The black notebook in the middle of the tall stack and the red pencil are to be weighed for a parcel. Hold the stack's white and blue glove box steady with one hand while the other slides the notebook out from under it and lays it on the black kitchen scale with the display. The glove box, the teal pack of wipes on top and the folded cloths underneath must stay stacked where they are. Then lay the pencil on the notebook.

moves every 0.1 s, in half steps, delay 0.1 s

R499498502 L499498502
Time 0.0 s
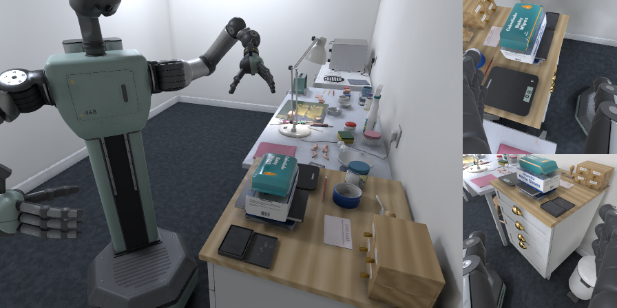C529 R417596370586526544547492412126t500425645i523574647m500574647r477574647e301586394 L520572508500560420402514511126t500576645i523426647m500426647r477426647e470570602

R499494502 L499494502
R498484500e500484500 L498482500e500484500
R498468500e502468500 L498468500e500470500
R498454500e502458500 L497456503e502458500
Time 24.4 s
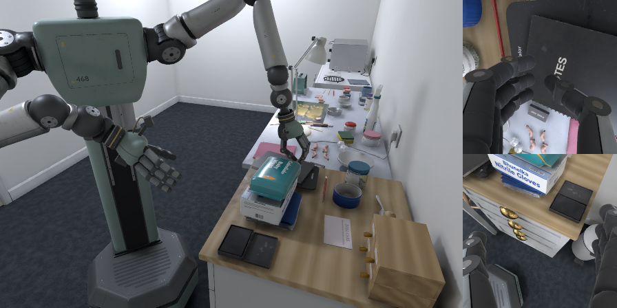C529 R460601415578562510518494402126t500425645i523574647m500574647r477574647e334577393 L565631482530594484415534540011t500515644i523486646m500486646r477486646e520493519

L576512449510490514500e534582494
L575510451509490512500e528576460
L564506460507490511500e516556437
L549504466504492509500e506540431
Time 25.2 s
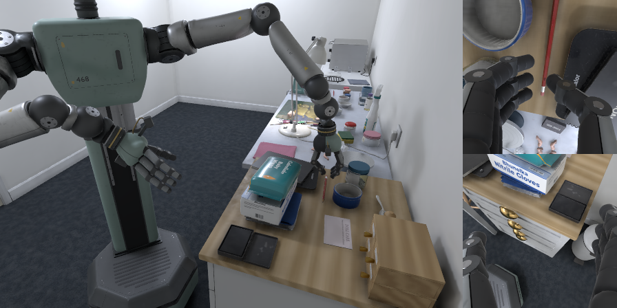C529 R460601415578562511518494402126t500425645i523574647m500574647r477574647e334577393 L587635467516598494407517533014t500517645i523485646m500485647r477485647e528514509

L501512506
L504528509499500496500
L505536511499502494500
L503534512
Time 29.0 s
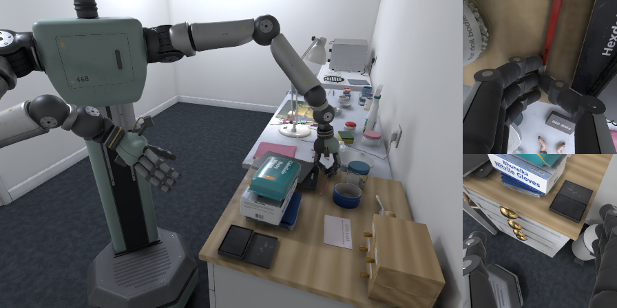C529 R460601415578561511518494402126t500425645i523574647m500574647r477574647e334577393 L595648488520598492408521533000t500507642i523493646m500492647r477496646e530524518

hold
hold
hold
L497496505m500503499
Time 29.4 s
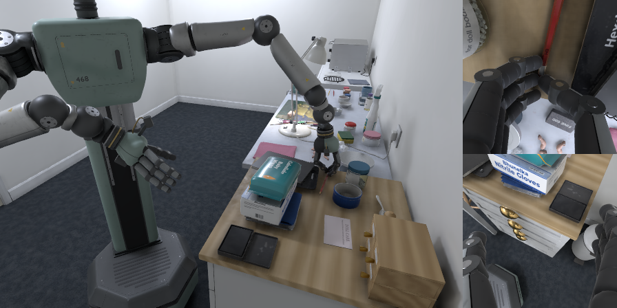C529 R460601415578562511518494402126t500425645i523574647m500574647r477574647e334577393 L596648489520598492408521533000t500507642i523493646m500492647r477496646e530524519

L497488503m500501500
L496484499i500499500m500499500r500499500
L492482492t500501500i500497500m500497500r500497500
L486486477t500507501i500493501m500493500r500491501
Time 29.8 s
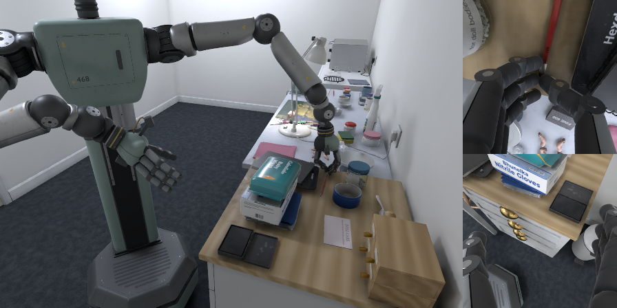C529 R461601415578562511518494402126t500425645i523574647m500574647r477574647e334577393 L596646489520598493408521533000t500508643i523493646m500492647r477495646e530522519

L481492463t500509502i500492501m500493500r500490501
L479496456
L479498456
L480500461i500498500r500498500
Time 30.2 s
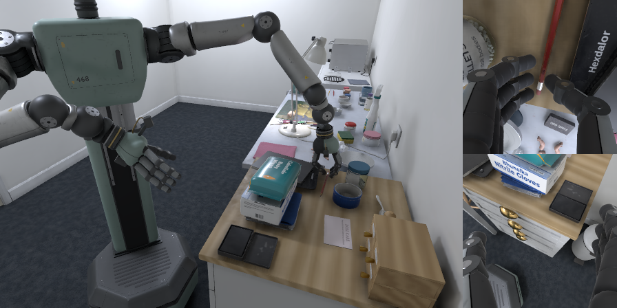C529 R460601415578562510518494402126t500425645i523574647m500574647r477574647e334577393 L592645481520598493408521533013t500515645i523486647m500485647r477486647e530521516

L485502473
L490504484
L495506495
hold
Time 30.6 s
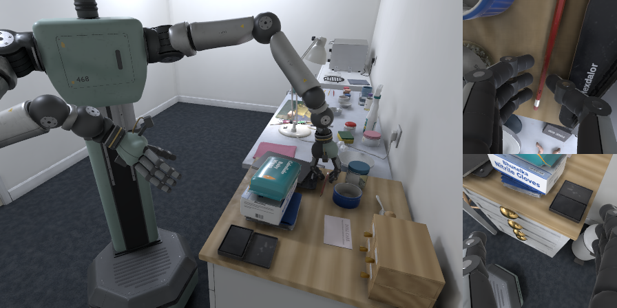C529 R460601415578562511518494402126t500425645i523574647m500574647r477574647e334577393 L590647475520598493408521533014t500516645i523485647m500484647r477485647e530521512

hold
Lt500503501
hold
L497502503t500500501i500502500m500503500r500502500
L497506503t500496501i500505500m500506500r500505500
L497508503i500505500r500505500
L497508503t500496501i500506500m500506500r500505500
